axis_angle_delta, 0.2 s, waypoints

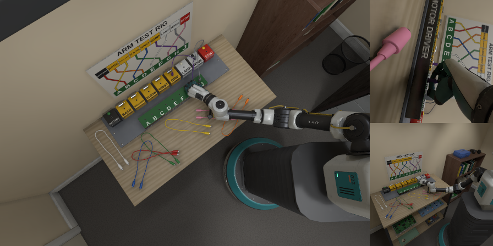R 560 -515 52, 9 -89 -44, 98 1 19, 0, tips 15 36 106, 19 57 107, 7 45 63, -10 43 56, -22 42 51. Base. Camera 624 -89 1096, -1 -19 -98, -100 3 1

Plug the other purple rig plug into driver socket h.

position: 0.0 0.0 0.0; rotation: 0.61 0.77 -0.20 0.3; gripper: 0.0; thumb: -0.1 0.0 0.0; index: 0.0 -0.1 0.0; middle: 0.0 -0.1 0.1; ring: 0.0 0.0 0.0; little: 0.1 -0.1 0.1
base: 0.0 0.1 -0.1
